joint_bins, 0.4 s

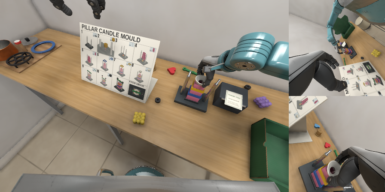R joints 90 58 -85 122 52 -76 67, 501 -236 157, -1 -3 -100, 100 0 -1, 50, tips 15 14 124, 21 79 125, 4 79 125. L joints 97 43 -40 108 102 -92 -34, 451 152 419, 46 -3 -89, 7 100 0, 54, tips 15 -12 124, 21 -81 125, 4 -82 125. Torso joints 296. Base. Head 2 54. Camera 145 2 521, 58 2 -81, 3 -100 0

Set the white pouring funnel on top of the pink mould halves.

128 128 128 128 128 128 128 143 128 116 129 128 134 128 128 134 129 128 128 128 128 128 128 128 142 128 128 128 128 128 128 128 128 128 128 128 128 128 128 128
